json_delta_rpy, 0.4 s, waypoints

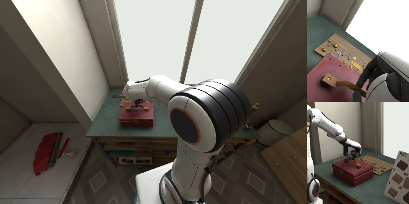R 602 78 138, 1 -1 -100, 94 -34 2, 0, tips 24 50 155, 26 81 157, 9 62 97, -14 58 86, -31 57 78. Base. Camera 21 132 709, 70 -22 -67, -30 -95 0

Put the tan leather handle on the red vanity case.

{"arm": {"position": {"x": 0.9, "y": 0.4, "z": -9.1}, "rotation": {"roll": 0.0, "pitch": -0.2, "yaw": 0.7}, "thumb": {"thumb_x": 0.2, "thumb_y": 2.3, "thumb_z": -0.8}, "index": {"index_x": 0.2, "index_y": -2.2, "index_z": -1.0}, "middle": {"middle_x": -0.1, "middle_y": 0.0, "middle_z": 0.6}, "ring": {"ring_x": -0.1, "ring_y": 0.2, "ring_z": -0.2}, "little": {"little_x": 0.4, "little_y": 0.0, "little_z": 0.6}}}
